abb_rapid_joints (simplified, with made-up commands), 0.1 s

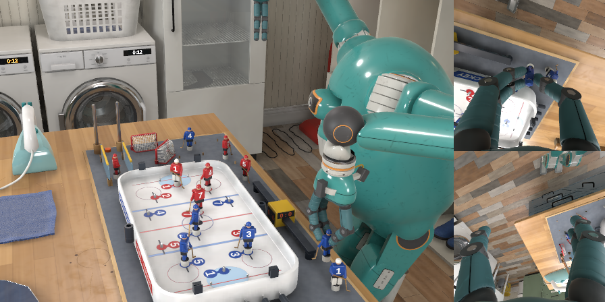R joints -21 123 72 108 -50 107 138, 310 -310 313, 1 0 -100, 0 100 0, 126, tips 0 -75 146, 12 74 147, -12 74 147. L joints 121 140 -107 130 -80 91 134, 220 487 99, 2 -3 -100, -52 85 -3, 9, tips 0 14 145, 12 -12 147, -12 -13 147. Torso joints 466. Base. Camera 441 1407 718, -2 -90 -43, -100 2 1
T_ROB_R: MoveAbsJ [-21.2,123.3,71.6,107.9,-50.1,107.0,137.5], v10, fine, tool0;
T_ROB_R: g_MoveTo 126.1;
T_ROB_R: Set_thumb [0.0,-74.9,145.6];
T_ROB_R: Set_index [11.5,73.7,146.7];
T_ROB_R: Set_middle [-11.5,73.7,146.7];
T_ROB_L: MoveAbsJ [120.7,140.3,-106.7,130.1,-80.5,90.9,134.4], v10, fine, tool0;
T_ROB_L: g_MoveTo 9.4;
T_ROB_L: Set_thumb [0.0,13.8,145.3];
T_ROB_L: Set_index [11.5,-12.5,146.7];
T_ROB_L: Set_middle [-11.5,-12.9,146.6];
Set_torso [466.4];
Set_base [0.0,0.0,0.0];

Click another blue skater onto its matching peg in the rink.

T_ROB_R: MoveAbsJ [-21.0,123.3,71.8,107.8,-50.1,107.2,137.6], v10, fine, tool0;
T_ROB_L: MoveAbsJ [123.4,136.0,-101.1,129.3,-75.2,96.3,134.0], v300, fine, tool0;
T_ROB_L: g_MoveTo 0.0;
T_ROB_L: Set_thumb [0.0,3.6,141.6];
T_ROB_L: Set_index [11.5,-4.4,143.8];
T_ROB_L: Set_middle [-11.5,-4.9,143.4];
Set_torso [465.4];
